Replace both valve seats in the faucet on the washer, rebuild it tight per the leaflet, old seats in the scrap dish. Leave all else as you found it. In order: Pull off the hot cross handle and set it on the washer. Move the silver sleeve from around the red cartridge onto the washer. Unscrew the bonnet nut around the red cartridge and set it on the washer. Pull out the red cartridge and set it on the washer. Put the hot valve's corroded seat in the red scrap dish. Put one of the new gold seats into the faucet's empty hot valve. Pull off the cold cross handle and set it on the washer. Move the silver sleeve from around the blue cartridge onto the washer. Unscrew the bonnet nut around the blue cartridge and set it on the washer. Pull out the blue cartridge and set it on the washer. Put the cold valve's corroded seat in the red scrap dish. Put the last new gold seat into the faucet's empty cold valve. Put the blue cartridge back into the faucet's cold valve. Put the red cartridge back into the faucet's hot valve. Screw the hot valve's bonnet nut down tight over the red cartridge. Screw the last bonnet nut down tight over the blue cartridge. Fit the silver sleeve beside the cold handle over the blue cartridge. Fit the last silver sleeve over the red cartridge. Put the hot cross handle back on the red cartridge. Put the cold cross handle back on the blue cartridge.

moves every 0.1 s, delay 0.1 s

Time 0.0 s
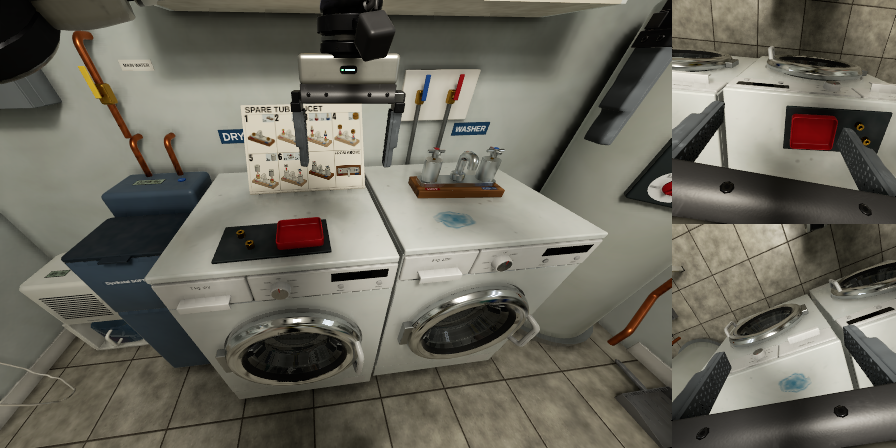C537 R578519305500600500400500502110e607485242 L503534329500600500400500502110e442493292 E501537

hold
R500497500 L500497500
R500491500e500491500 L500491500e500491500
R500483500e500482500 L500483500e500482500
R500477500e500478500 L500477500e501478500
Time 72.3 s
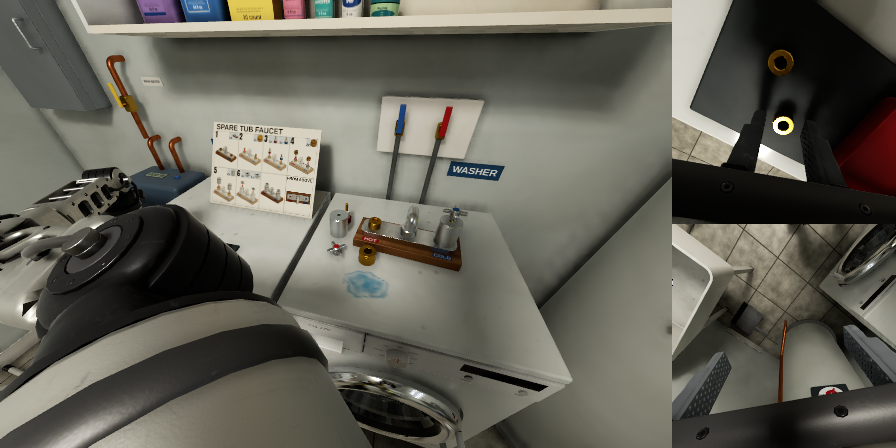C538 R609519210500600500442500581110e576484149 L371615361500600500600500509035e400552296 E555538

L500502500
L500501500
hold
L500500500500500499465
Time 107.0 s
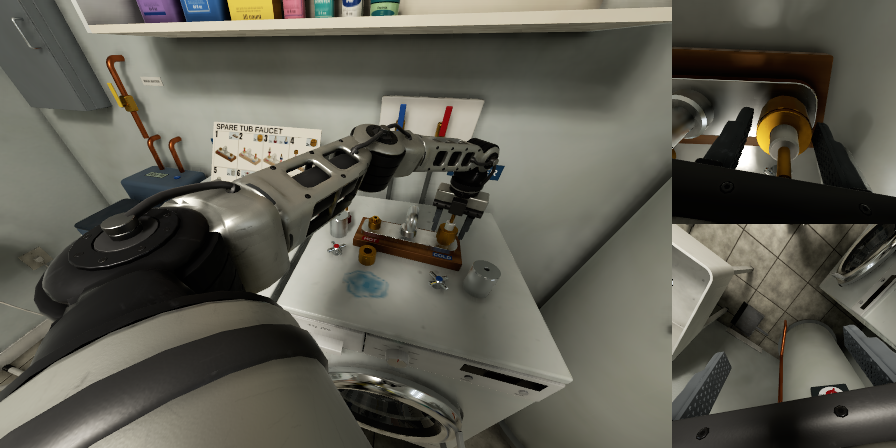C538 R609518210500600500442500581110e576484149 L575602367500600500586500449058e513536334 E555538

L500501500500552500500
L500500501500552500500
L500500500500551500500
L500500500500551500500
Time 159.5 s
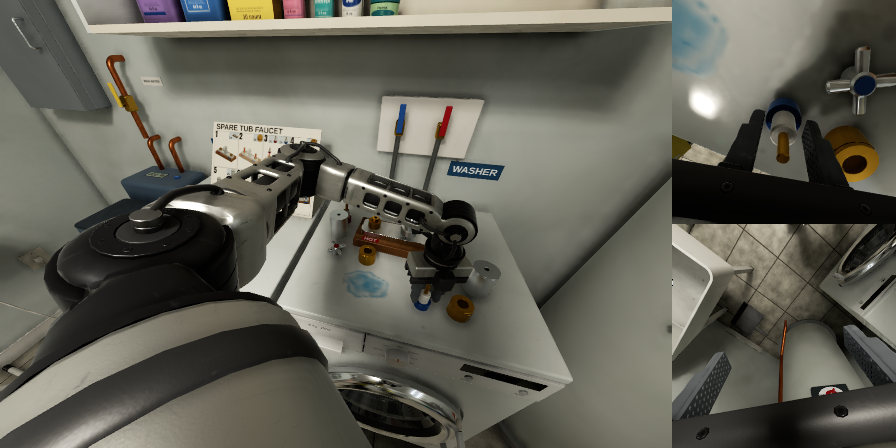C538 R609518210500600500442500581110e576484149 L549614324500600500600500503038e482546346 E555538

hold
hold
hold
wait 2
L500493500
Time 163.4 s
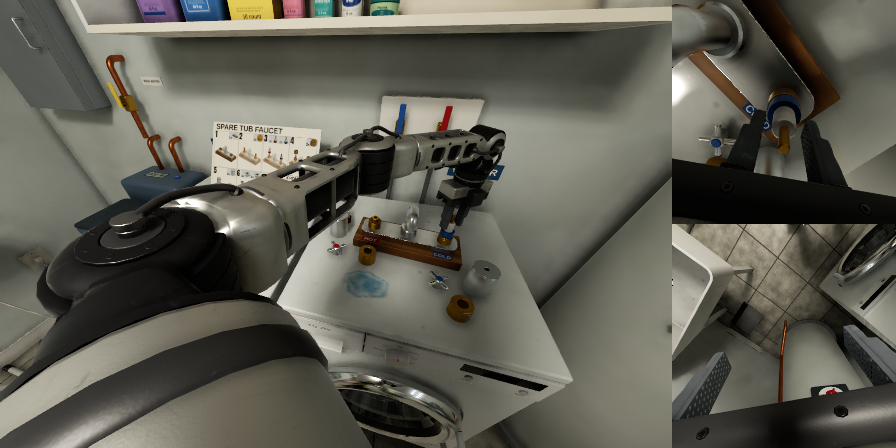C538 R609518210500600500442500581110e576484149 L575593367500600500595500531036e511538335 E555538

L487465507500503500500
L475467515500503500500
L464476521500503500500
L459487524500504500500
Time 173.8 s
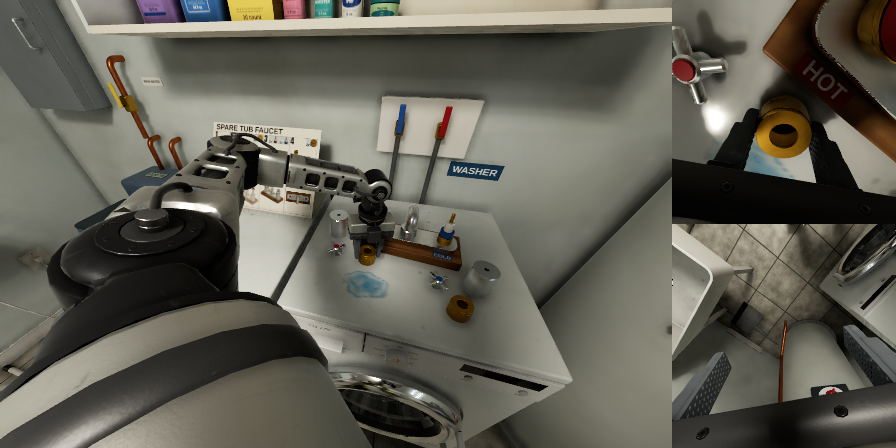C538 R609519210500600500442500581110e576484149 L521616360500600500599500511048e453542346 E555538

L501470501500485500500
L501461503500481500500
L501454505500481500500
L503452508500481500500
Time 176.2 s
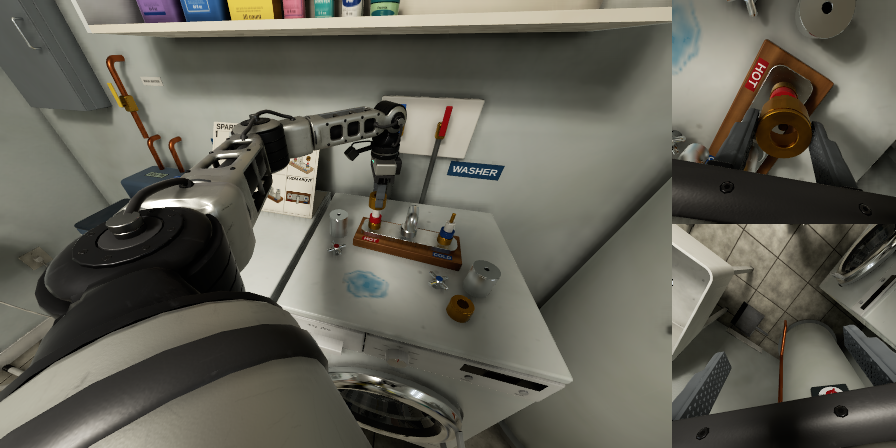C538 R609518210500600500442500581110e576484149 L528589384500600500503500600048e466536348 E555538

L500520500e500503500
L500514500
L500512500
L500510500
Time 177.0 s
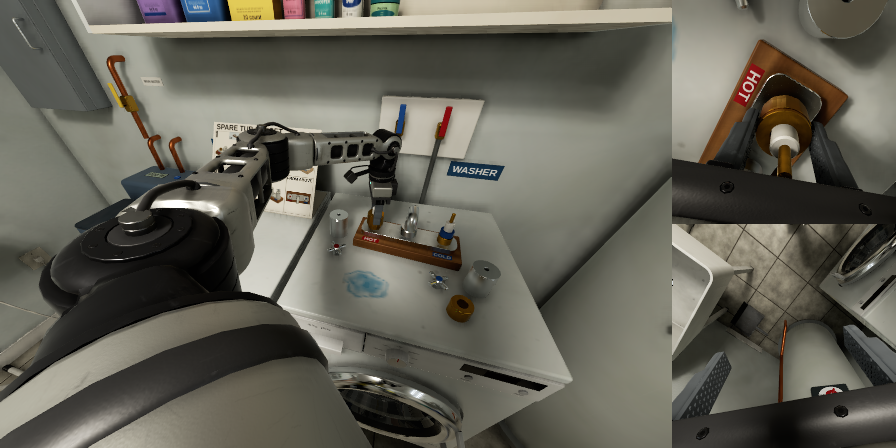C538 R609518210500600500442500581110e576484150 L528601385500600500503500600048e467540348 E555538

hold
L500503500500522500500
L500503500500544500500
L500503500500553500500
L500503500500554500500
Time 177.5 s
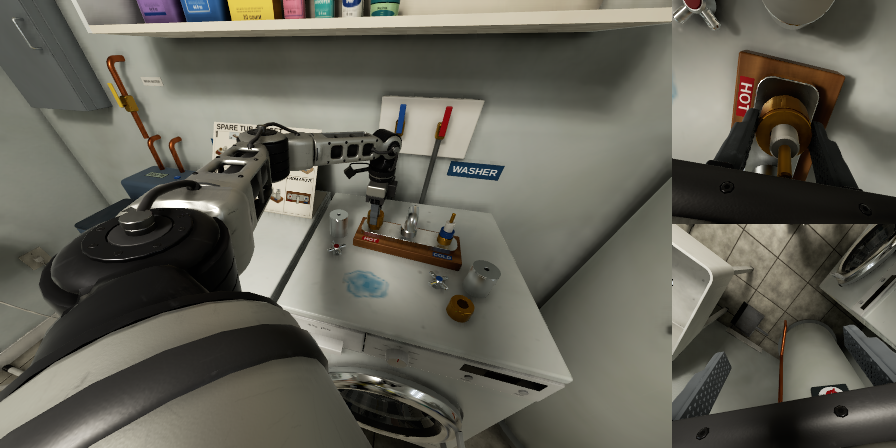C538 R609518210500600500442500581110e576484150 L528601385500600500544500590048e467540348 E555538

L500503500500553500500
L500503500500553500500
L500503500500554500500
L500503500500554500500
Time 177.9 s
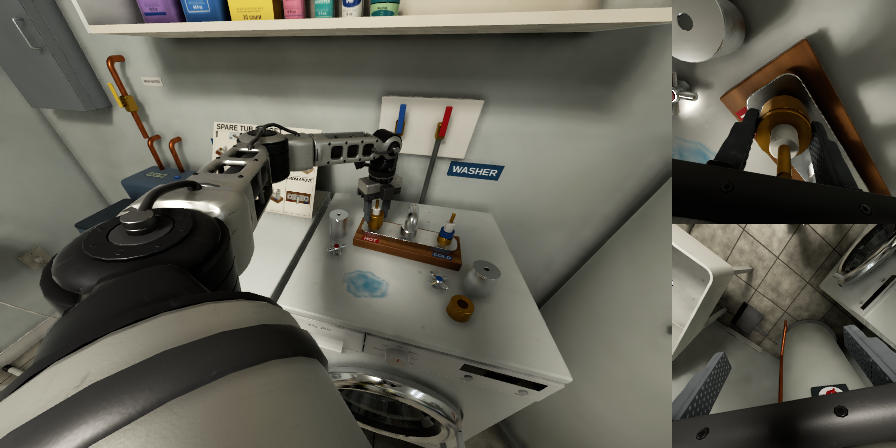C538 R609518210500600500442500581110e576484150 L528601385500600500595500531048e467540348 E555538

L500503500500554500500e499497500
L500503500499554500500
L500503500499554500500
L500503500500554500500
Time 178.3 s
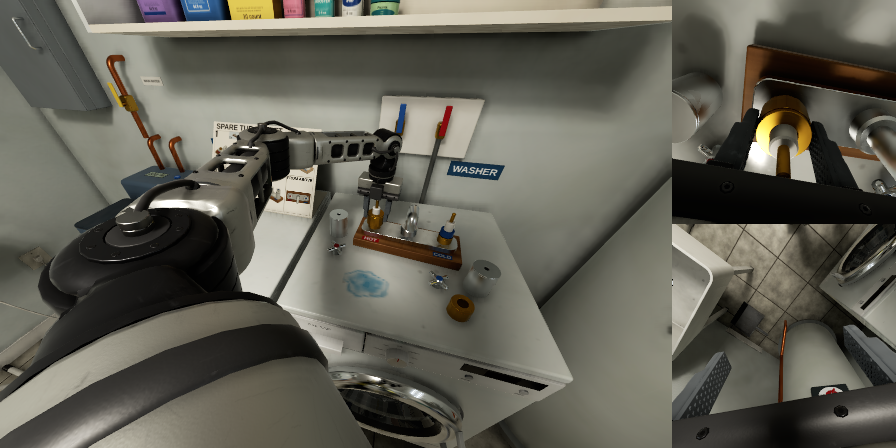C538 R609518210500600500442500581110e576484150 L528601385500600500588500452048e467539348 E555538

L499503500500553500500
L499503500500553500500
L499503500499554500500
L500503500499554500500
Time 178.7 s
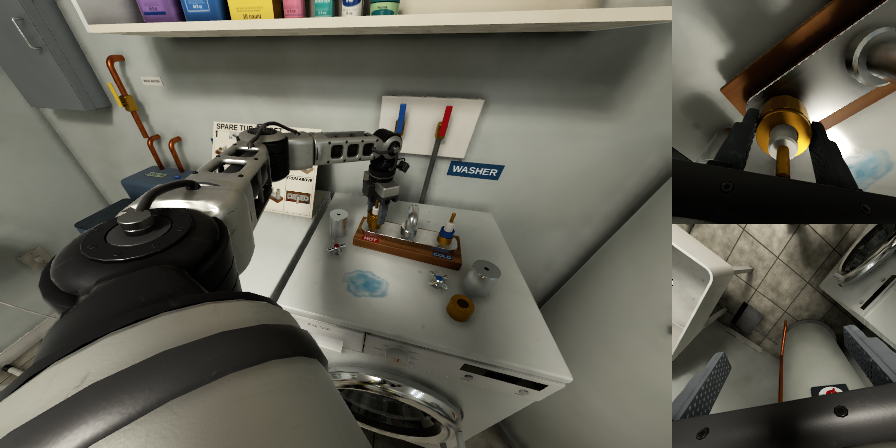C538 R609518210500600500442500581110e576484150 L528601385500600500527500404048e466540348 E555538

L499503500499554500500
L499503500499553500500
L499503500499553500500e500499500
L499503500499554500500
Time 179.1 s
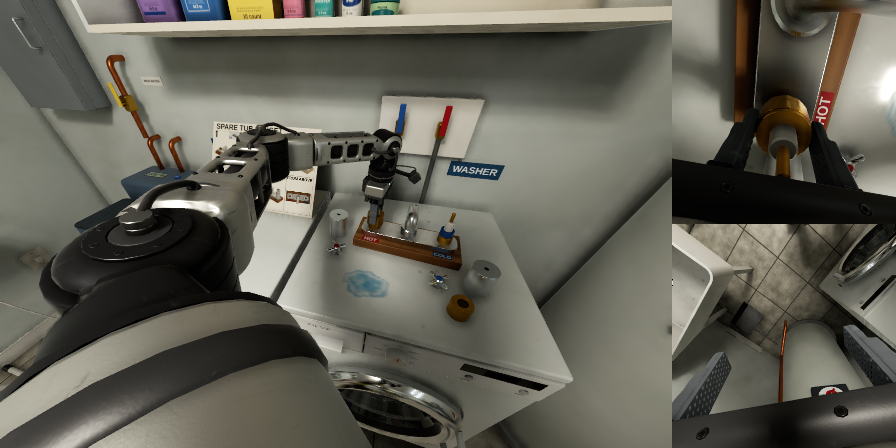C538 R609518210500600500442500581110e576484150 L528601385500600501449501414048e466540348 E555538

L499503500499554500500
L499503500500553500500
L499503500500553500500
L500503500500554500500
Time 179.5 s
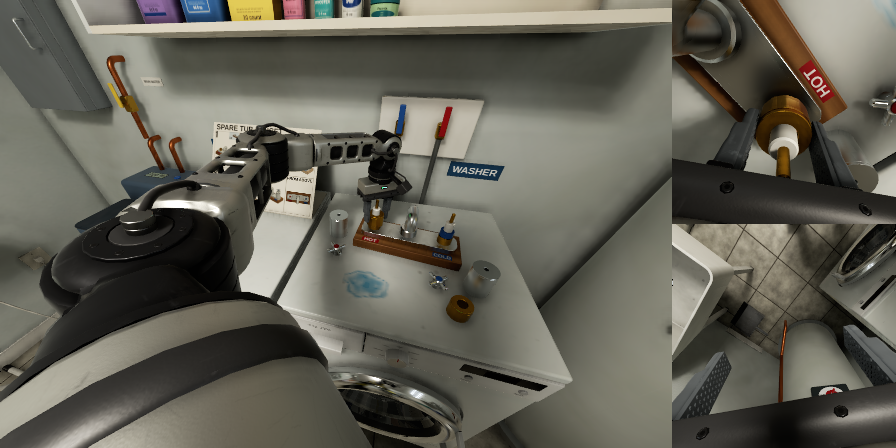C538 R609519210500600500442500581110e576484150 L528602384500600500405500467048e466540348 E555538

L500503500500554500500
L500503500500550500500e502498501
L500503500500531500500
L500503500500511500500
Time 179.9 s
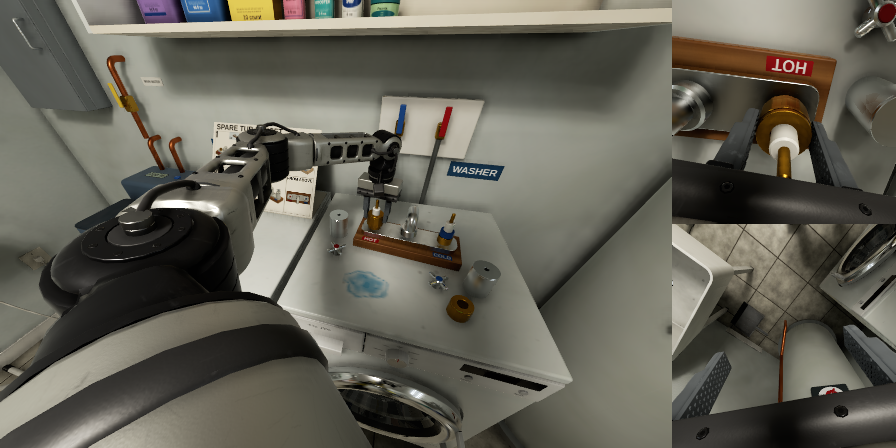C538 R609519210500600500442500581110e576484150 L528602384500600500413500549048e466540348 E555538

hold
L500503500500501500500
hold
L500500500500500500500
hold
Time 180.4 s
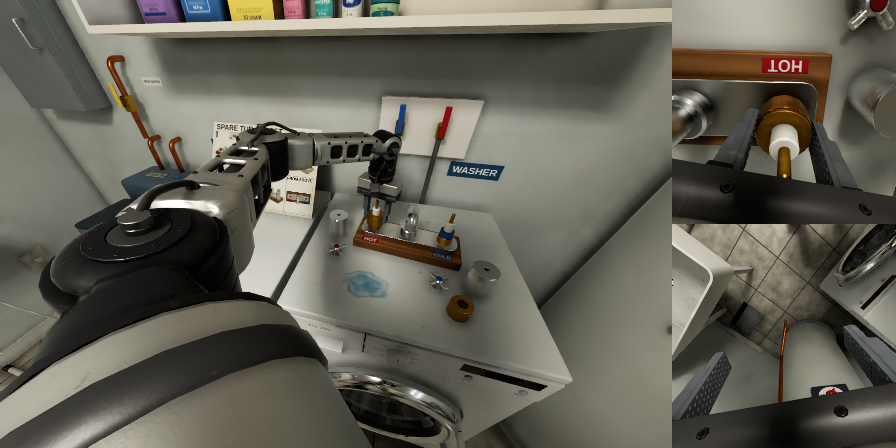C538 R609519210500600500442500581110e576484150 L528602384500600500415500553048e466540348 E555538

hold
hold
L500500500500500500510
hold
hold
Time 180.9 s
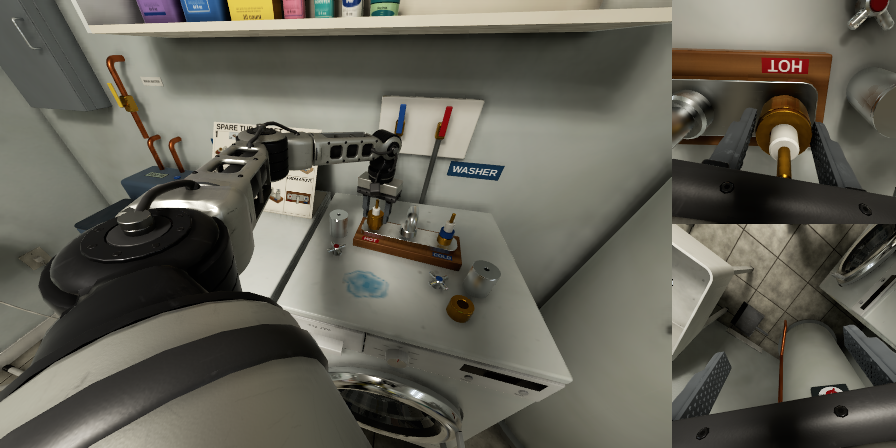C538 R609518210500600500442500581110e576484149 L528602384500600500415500553058e466539348 E555538

hold
L500501500500498500500
L500502500500482500500
L500502501500462500500
L500501501500452500500
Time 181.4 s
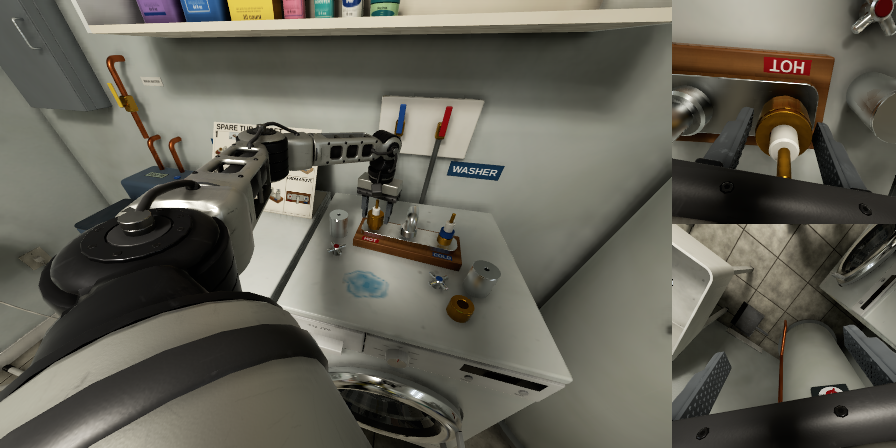C538 R609518210500600500442500581110e576484149 L528602384500600500412500548058e466540348 E555538

L500501500500449500500
L500500499500448500500
L500500499500449500500
L499500500500449500500
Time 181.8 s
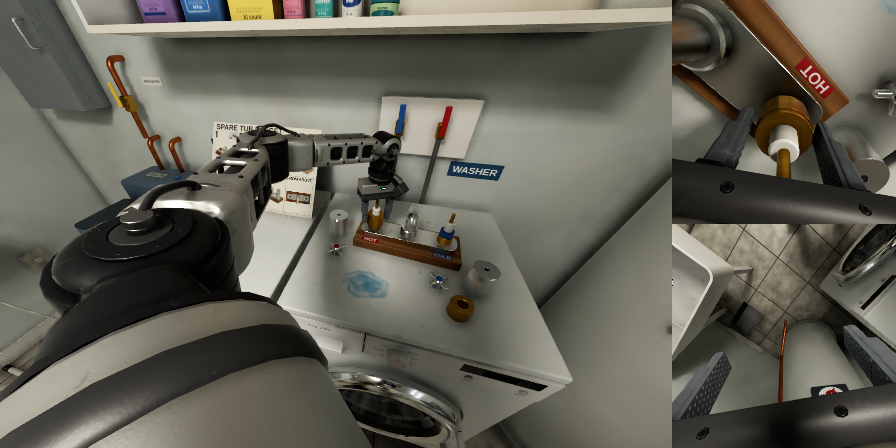C538 R609518210500600500442500581110e576484149 L528603384500600500405500468058e466540348 E555538

L500500500500448500500
L500499500500448500500e502497501
L500499500500449500500
L500499500500449500500
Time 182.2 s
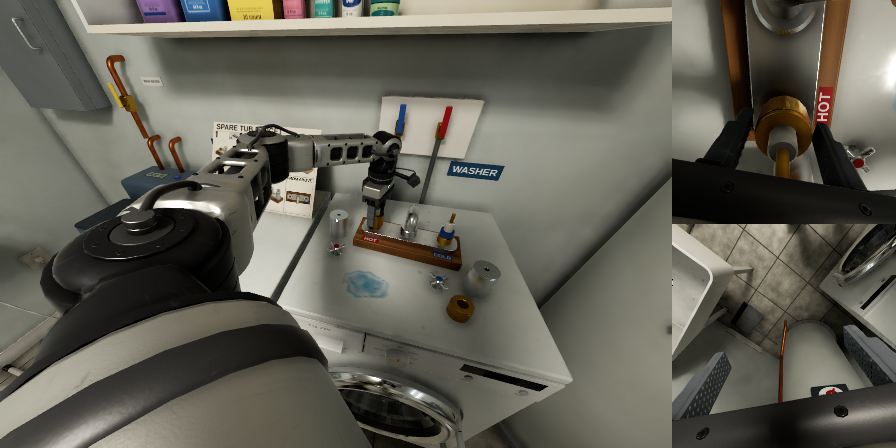C538 R609518210500600500442500581110e576484149 L528603384500600500447500415058e466540348 E555538

L500500500500449500500
L500500500500448500500
L500500500500448500500
L500500500500449500500
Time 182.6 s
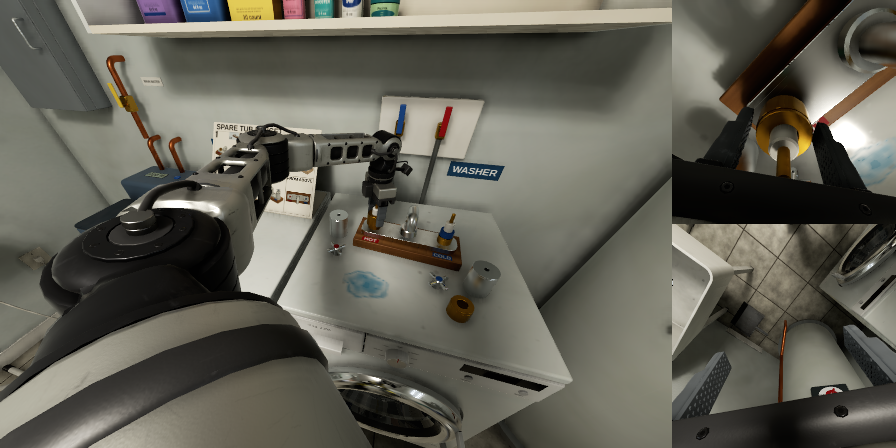C538 R609519210500600500442500581110e576484149 L528602384500600500532500405058e466540348 E555538

L500500500500449500500
L500500500500448500500
L500500500500448500500e501496501
L500500500500449500500
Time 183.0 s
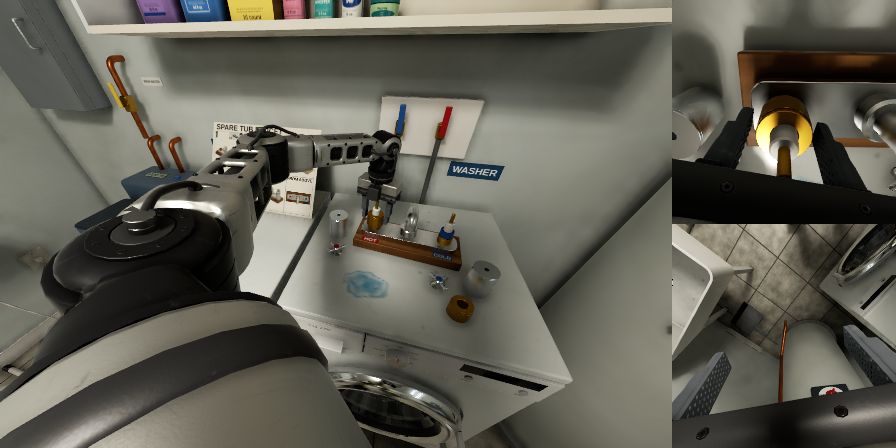C538 R609519210500600500442500581110e576484149 L528602384500600500584500447058e466541348 E555538

L500499500500449500500
L500499500500449500500
L500499500500448500500
L500500500500448501500
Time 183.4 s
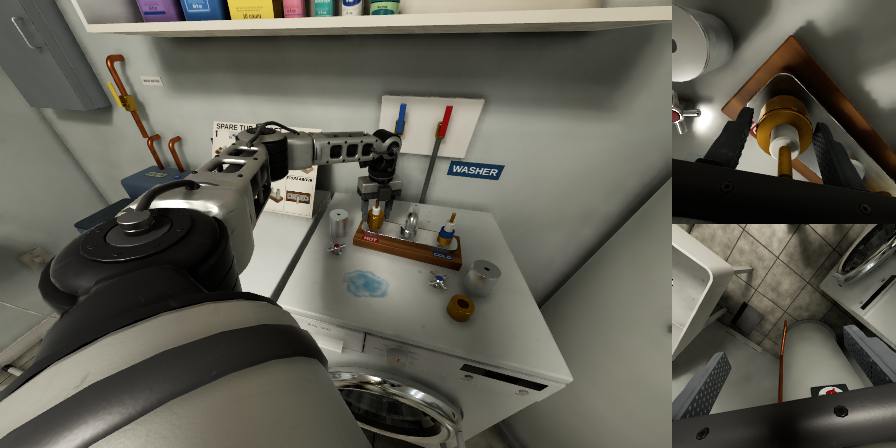C538 R609518210500600500442500581110e576484150 L528602384500600500595500531058e466539348 E555538

L500500500500449501500
L500500500500449500500
L500500500500450500500
L500500500500466500500
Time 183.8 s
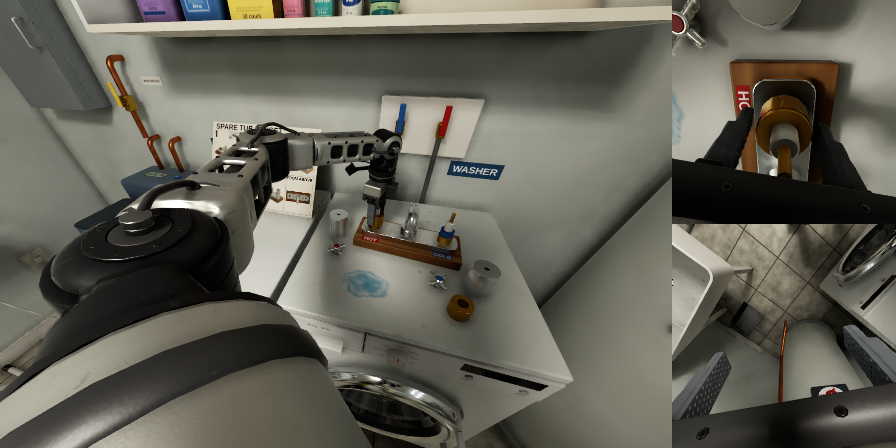C538 R609518210500600500442500581110e576484150 L528601384500600500545500589058e466540348 E555538

L500500500500487500500
hold
L500500500500500500460
L500500500500500500460
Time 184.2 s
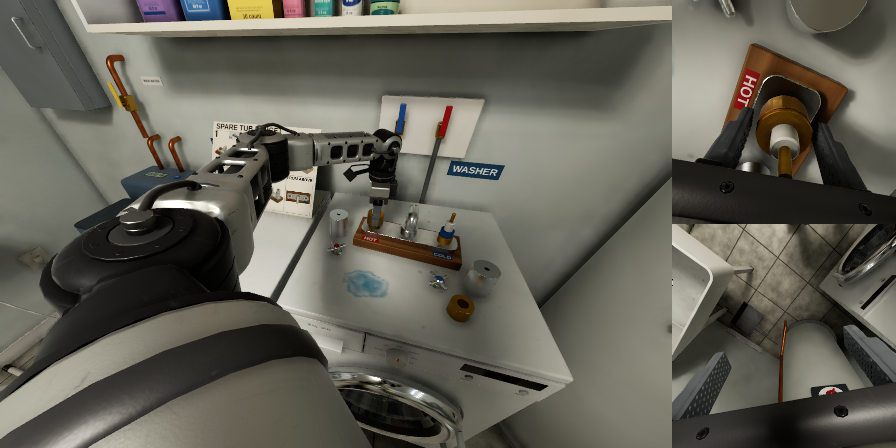C538 R609518210500600500442500581110e576484150 L528601384500600500516500599058e466540348 E555538

L500500500500500500460
L500500500500500500490
L500500500500502500490
L500500500500518500490
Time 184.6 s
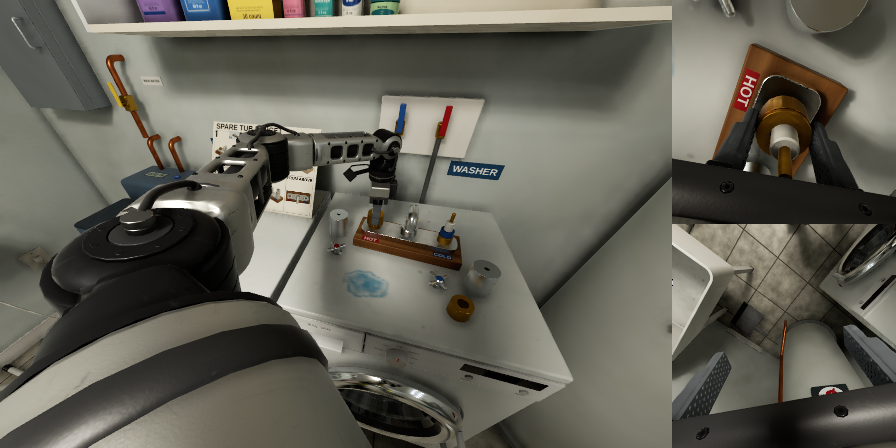C538 R609518210500600500442500581110e576484150 L528601384500600500516500599048e466540348 E555538

L500500500500538500500
L500500500500549500500
L500500500499551500500
L500500500499551500500e501497500
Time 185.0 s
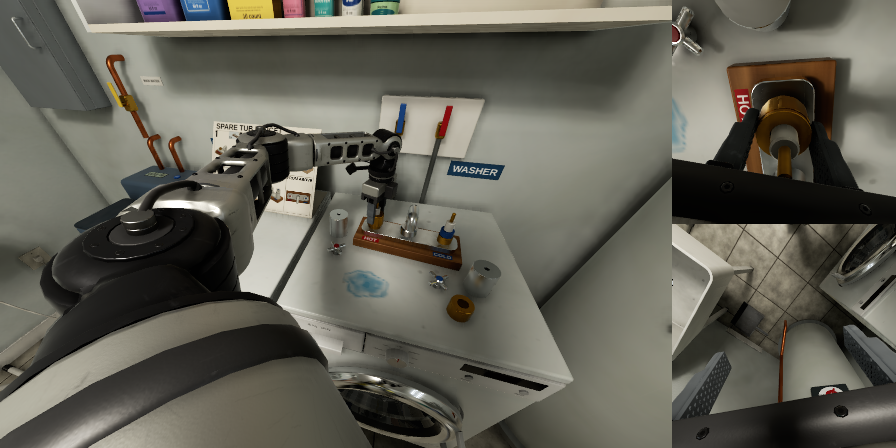C538 R609518210500600500442500581110e576484150 L528601384500600500567500574048e466540348 E555538

L500500500499552500500
L500500500499552500500
L500500499500552500500
L500500499500551500500
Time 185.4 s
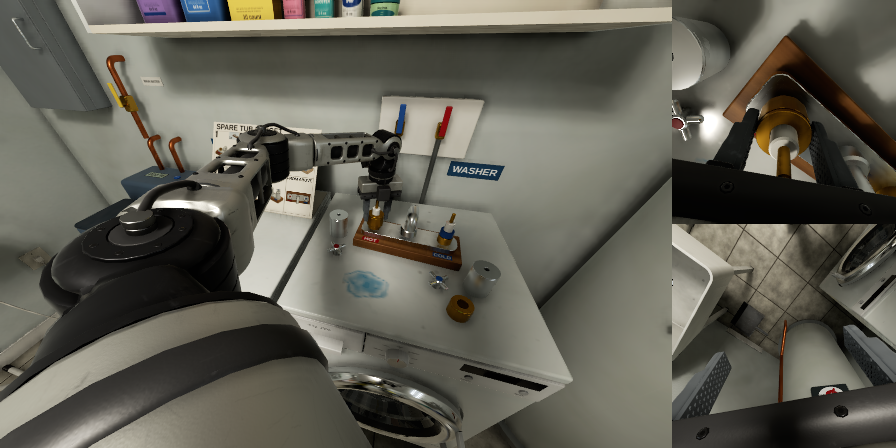C538 R609518210500600500442500581110e576484149 L528602385500600500600500505048e466540348 E555538

L500500500500551500500
L499500500500552500500
L499500500500552500500
L499500500500552500500
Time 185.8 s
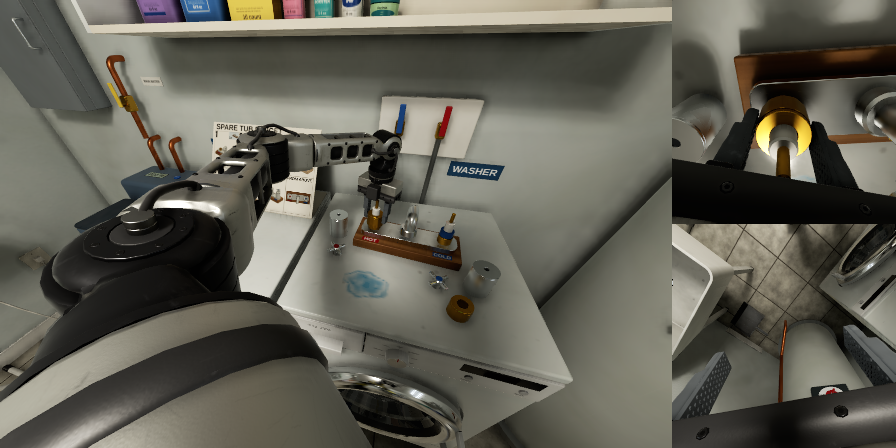C538 R609518210500600500442500581110e576484149 L528602384500600500574500433048e466540348 E555538

L499500500500551500500e499497500
L499500500500551500500
L499500500500552500500
L499500500500552500500
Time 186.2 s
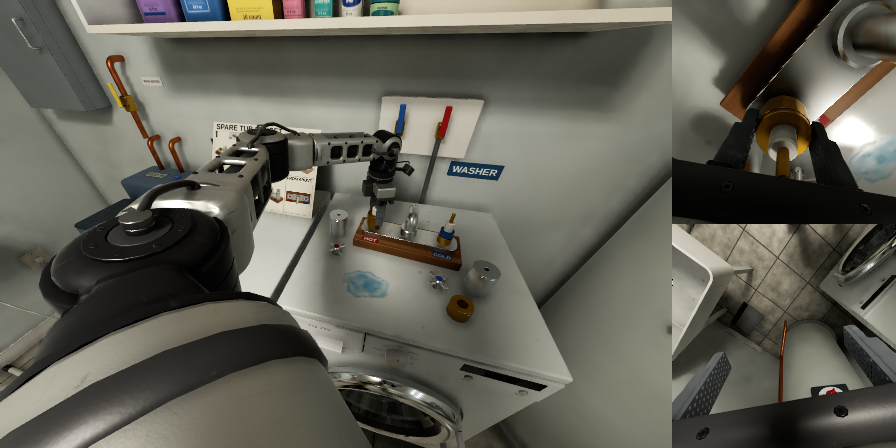C538 R609518210500600500442500581110e576484149 L528602384500600500505500400048e466540348 E555538

L499500500500551500500
L499500500500551500500
L499500500500552500500
L499500500500552500500
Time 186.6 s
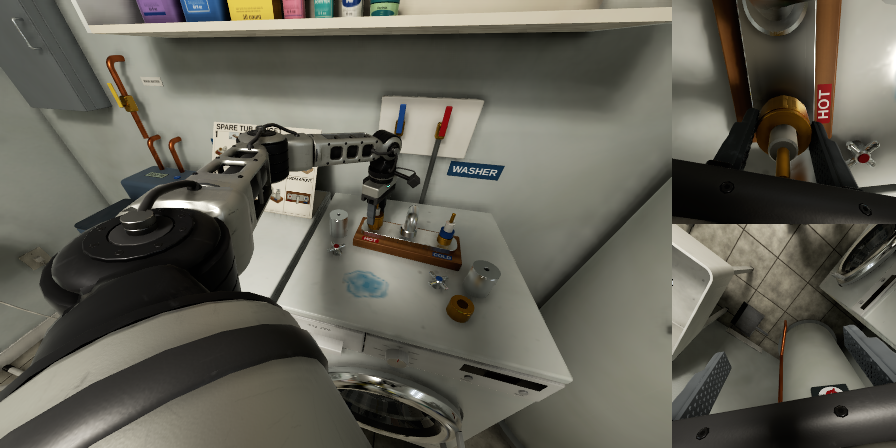C538 R609518210500600500442500581110e576484149 L528602384500600500433500426048e466540348 E555538

L499500501500551500500
L499500501500551500500
L499500501500552500500e502496501
L499500501500552500500
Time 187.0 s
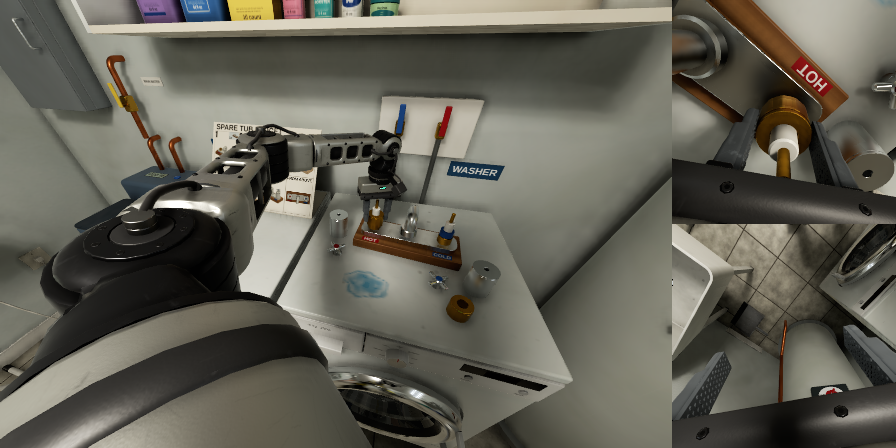C538 R609519210500600500442500581110e576484149 L528602384500600500400500495048e466541348 E555538

L500500501500550500500
L500500501500534500500
L500500501500513500500
hold
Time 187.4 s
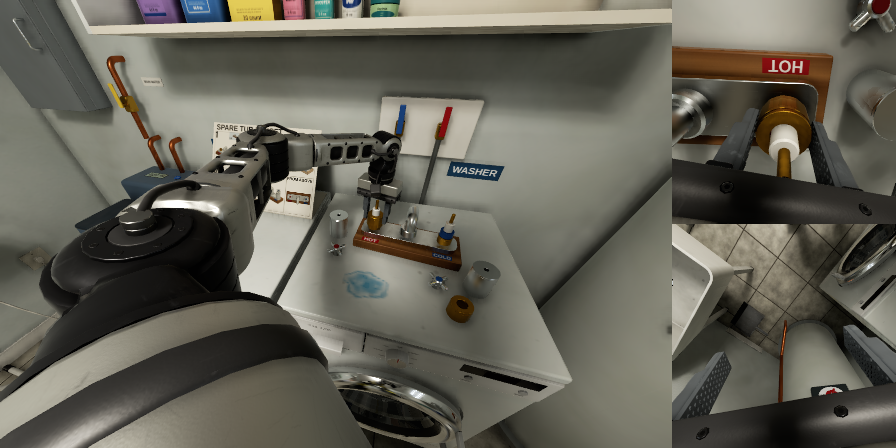C538 R609519210500600500442500581110e576484149 L528602384500600500415500552048e466540348 E555538

hold
L500500501500500500510
hold
hold
hold
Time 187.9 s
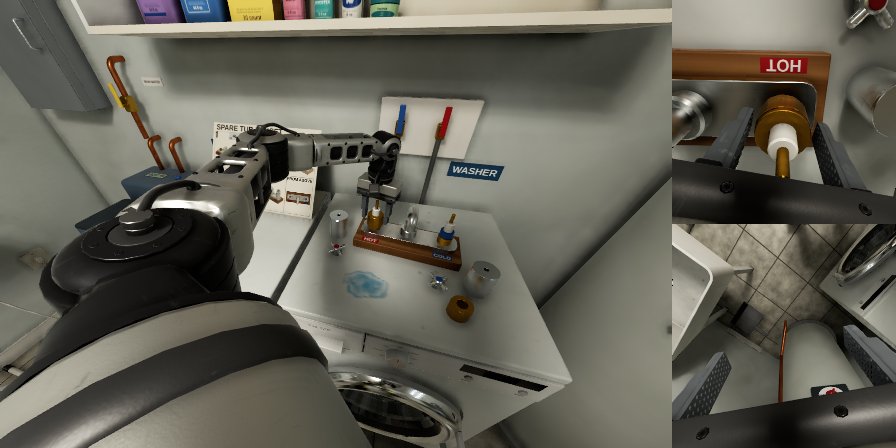C538 R609519210500600500442500581110e576484149 L528602385500600500415500553058e466540348 E555538

L500499499500491500500
L500500499500471500500
L500500500500455500500
L500500500500450500500
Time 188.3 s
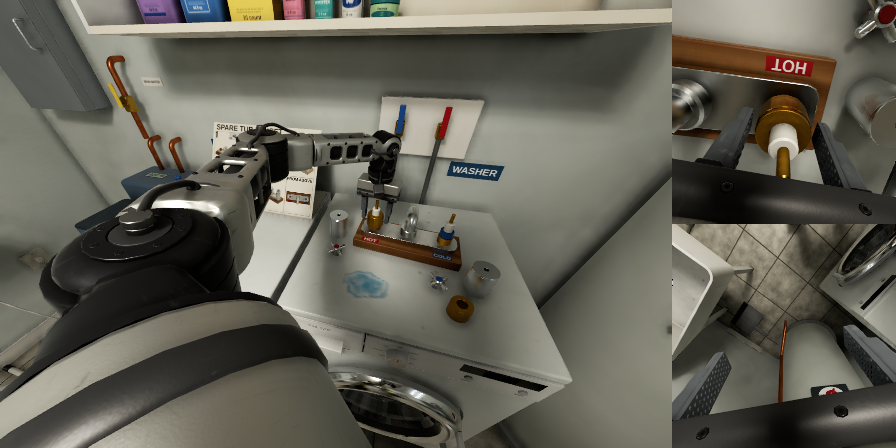C538 R609519210500600500442500581110e576484149 L528602384500600500406500535058e466540348 E555538

L500500500500449500500
L500500500500448500500
L500500500500448500500
L500500500500449500500
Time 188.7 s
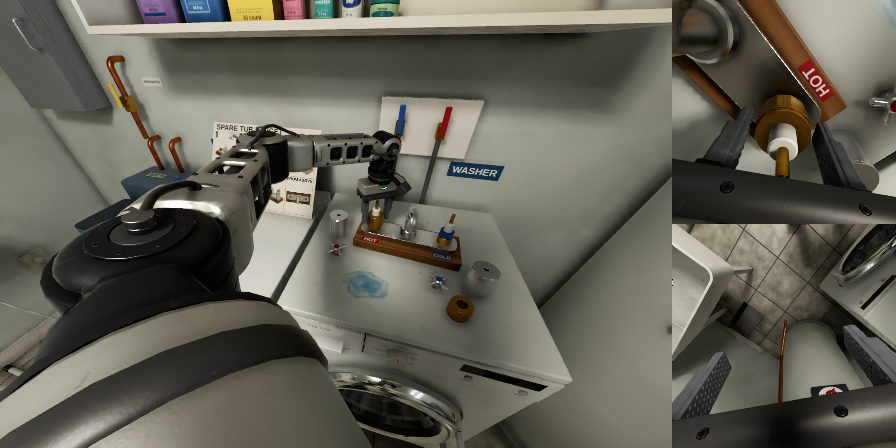C538 R609519210500600500442500581110e576484149 L528602384500600500409500459058e466541348 E555538

L500500500500449500500e501496501
L500500500500449500500
L500499500500448500500
L500500500500448500500
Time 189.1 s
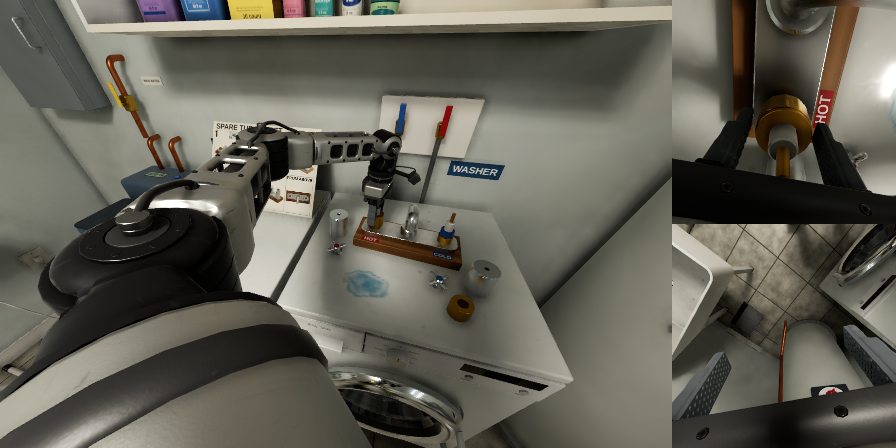C538 R609518210500600500442500581110e576484150 L528602384500600500464500407058e466539348 E555538

L500501500500449500500
L500500500500449500500
L500500500500448500500
L500500500500448500500
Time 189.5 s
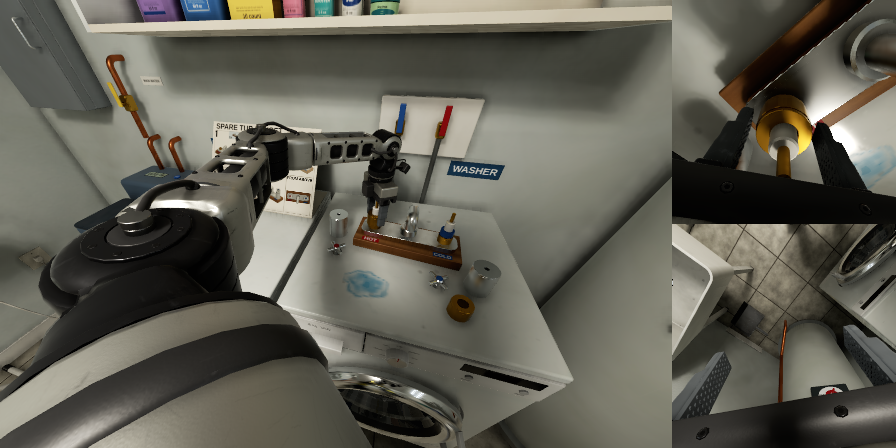C538 R609518210500600500442500581110e576484150 L528602384500600500540500408058e466540348 E555538

L500500500500449501500
L500500500500449501500
L500500500500449500500
L500500500500449500500
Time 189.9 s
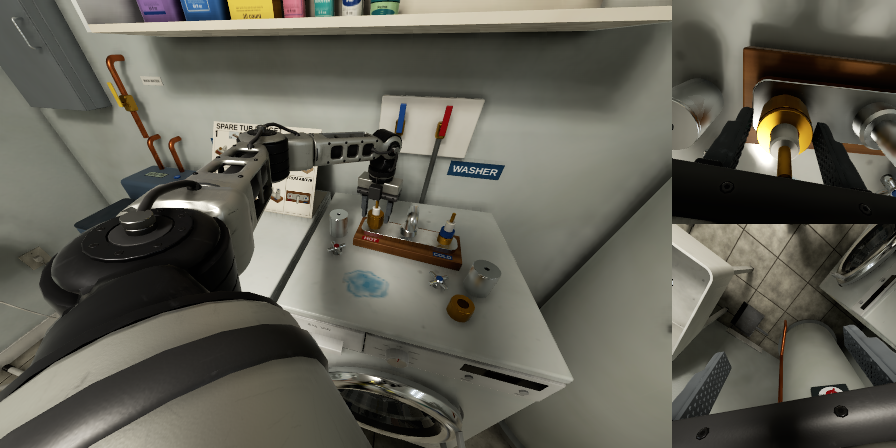C538 R609518210500600500442500581110e576484150 L528602384500600500593500464058e466540348 E555538

L500500500500448500500e500498500
L501500500500448500500
L500500500500449500500
L500500500500449500500
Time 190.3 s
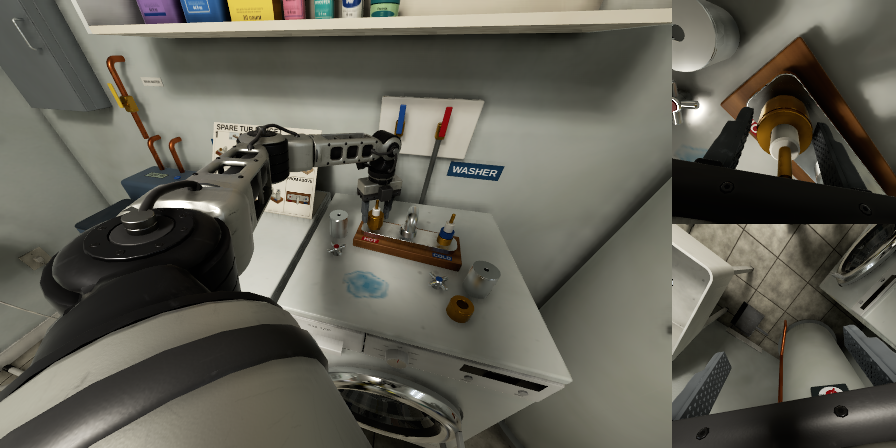C538 R609519210500600500442500581110e576484149 L528602384500600500595500532058e466540348 E555538

L500500500500448500500
L500500500500448501500
L500500500500457501500
L500500500500477500500
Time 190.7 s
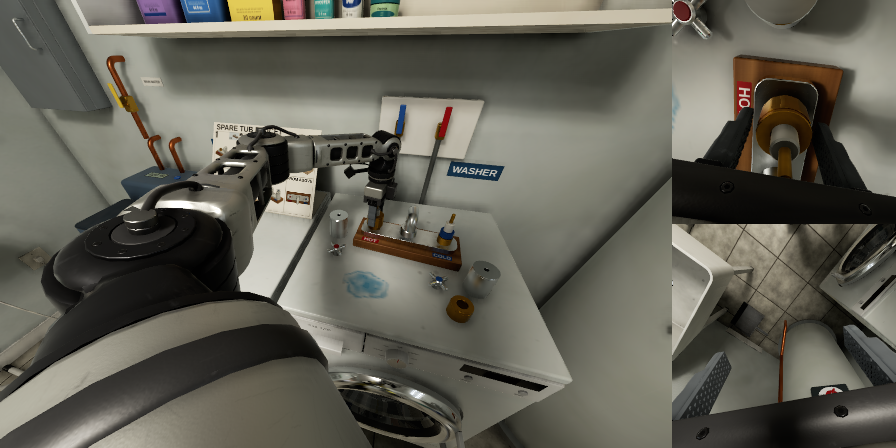C538 R609519210500600500442500581110e576484149 L528602384500600500545500589058e466541348 E555538

hold
hold
L500500500500500500460
L500500500500500500460
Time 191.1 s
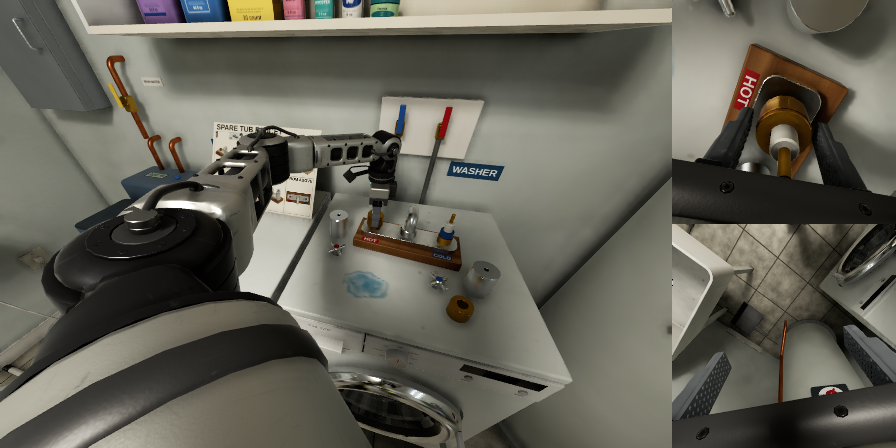C538 R609519210500600500442500581110e576484149 L528602384500600500516500599058e466541348 E555538

L500500500500500500460
L500500500500500500490
L500500500500509500490
L500500500500529500490e499495500
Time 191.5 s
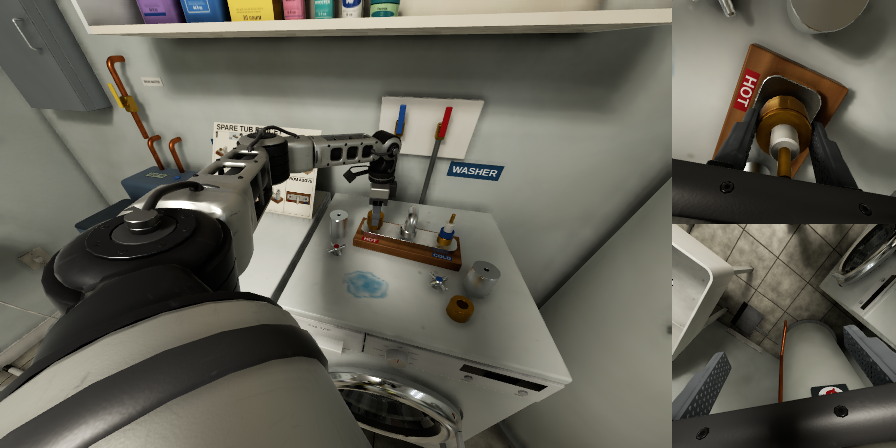C538 R609519210500600500442500581110e576484149 L528602384500600500516500599048e466541348 E555538

L500500500500545500500
L500500500500550500500
L500500500500551500500
L500500500500552500500
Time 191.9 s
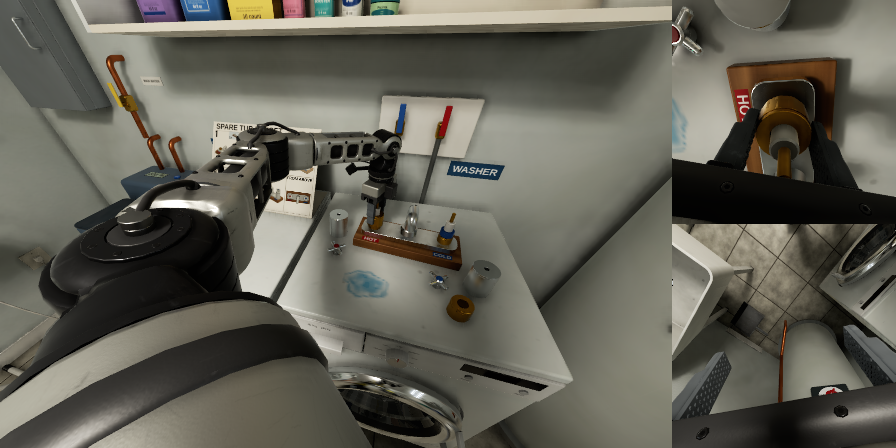C538 R609518210500600500442500581110e576484149 L528602384500600500560500580048e466540348 E555538

L500500500500552500500
L500500499500551500500
L500500499500551500500
L500500499499552500500
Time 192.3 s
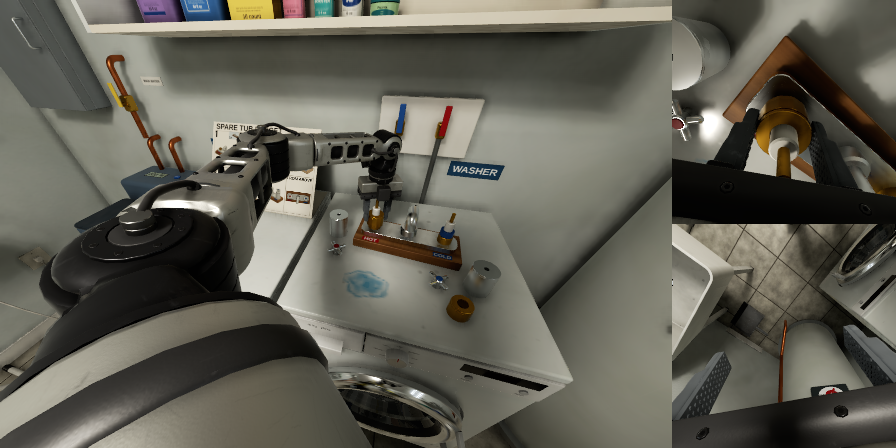C538 R609518210500600500442500581110e576484149 L528602384500600500600500505048e466540348 E555538

L499500499499552500500
L499500500500552500500
L499500500500552500500
L499500500499551500500e500496500
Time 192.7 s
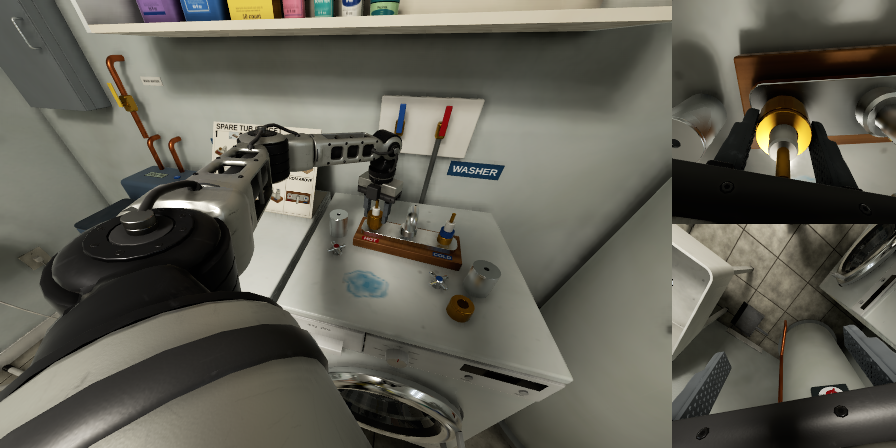C538 R609518210500600500442500581110e576484149 L528602384500600500574500432048e466540348 E555538

L499500500499551500500
L499500500499551500500
L499500500499552500500
L499500500499552500500
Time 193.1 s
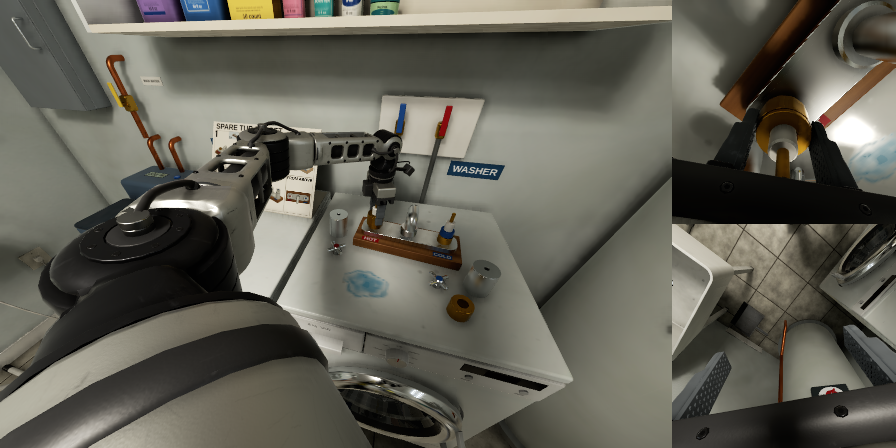C538 R609518210500600500442500581110e576484150 L528602384500600500505500400048e467539348 E555538

L499500500499551500500
L499500500499551500500
L499500500499552500500
L499500501499552500500
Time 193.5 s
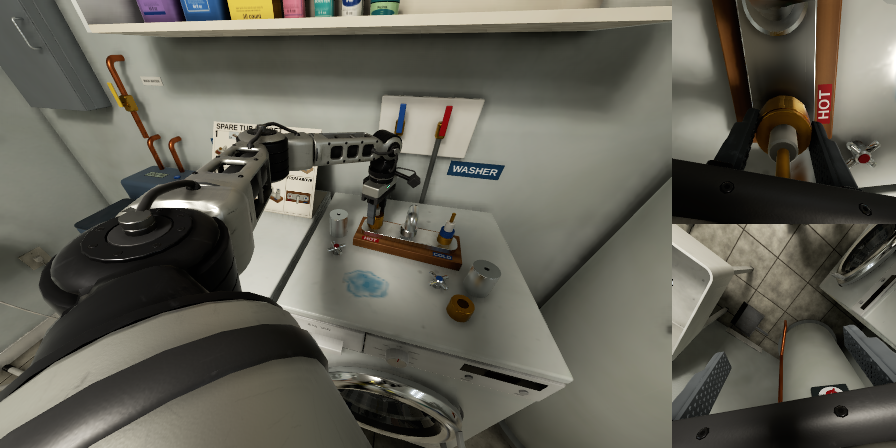C538 R609518210500600500442500581110e576484150 L528602384500600501433500426048e466540348 E555538

L499500501500551500500
L499500501500551500500
L499500501500552500500e500497500
L500500501500552500500
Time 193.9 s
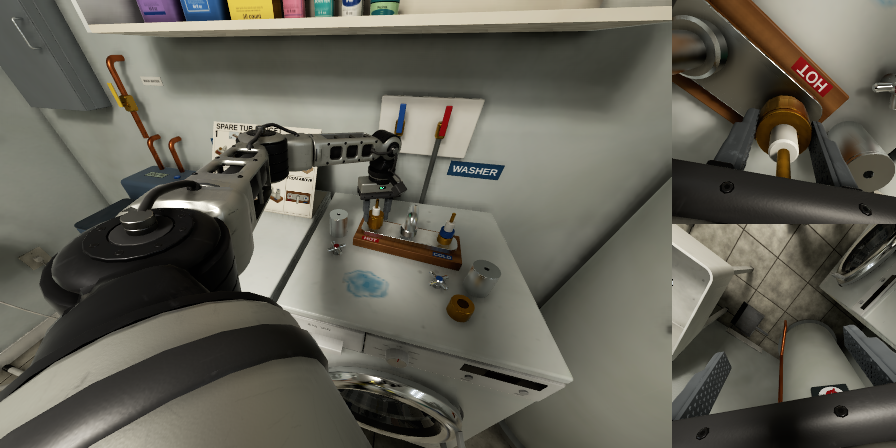C538 R609518210500600500442500581110e576484150 L528602384500600500401500486048e466540348 E555538

L500500501500543500500
L500500501500523500500
hold
hold
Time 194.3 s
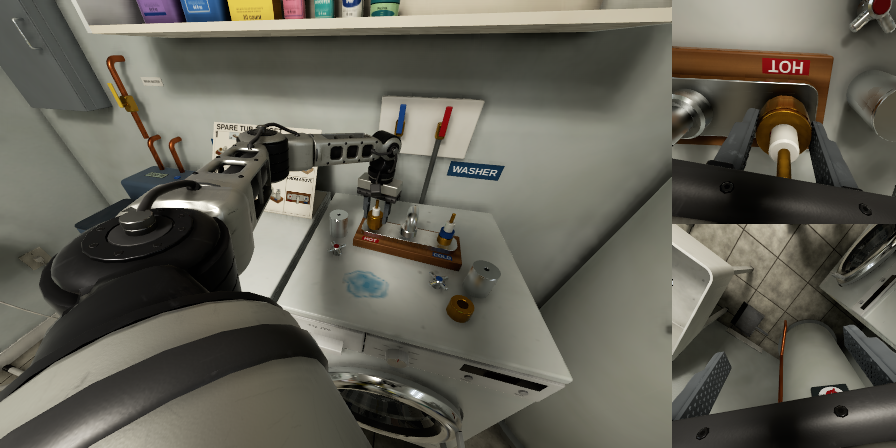C538 R609519210500600500442500581110e576484149 L528602384500600500415500552048e466540348 E555538

L500500501500500500510
hold
hold
hold
